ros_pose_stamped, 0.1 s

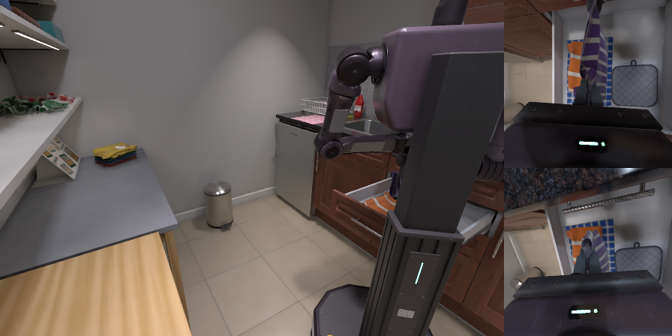R 464 -236 885, 30 1 -95, -77 -59 -24, 4. L 370 -116 891, 43 -20 -88, -77 -59 -25, 5. Base. Camera -796 366 1356, 90 19 -39, 20 -98 -2
right_pose: {position: {x: 0.4637, y: -0.2362, z: 0.8848}, orientation: {x: -0.882, y: 0.447, z: -0.132, w: 0.071}}
right_gripper: {position: 0.0041}
left_pose: {position: {x: 0.3704, y: -0.1158, z: 0.8911}, orientation: {x: -0.856, y: 0.454, z: -0.247, w: 0.012}}
left_gripper: {position: 0.0052}
base: {forward: 0.0000, left: 0.0000, turn_left: 0.000}

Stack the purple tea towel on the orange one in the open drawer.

right_pose: {position: {x: 0.4603, y: -0.2437, z: 0.8810}, orientation: {x: -0.889, y: 0.435, z: -0.126, w: 0.066}}
right_gripper: {position: 0.0000}
left_pose: {position: {x: 0.3633, y: -0.1251, z: 0.8865}, orientation: {x: -0.864, y: 0.442, z: -0.241, w: 0.009}}
left_gripper: {position: 0.0000}
base: {forward: 0.0000, left: 0.0001, turn_left: 0.000}
